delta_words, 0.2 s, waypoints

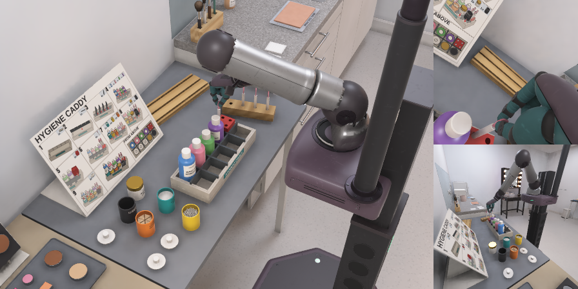R 3 1190 1378, -7 100 7, -81 -9 58, 0, tips 15 42 124, 16 54 126, 7 45 63, -10 43 56, -22 41 51. Base. Camera 1357, 0 71 71, 100 0 0

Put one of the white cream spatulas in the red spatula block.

R down 7t502509497i502490496m500500500r500499500l500500500 B500500500
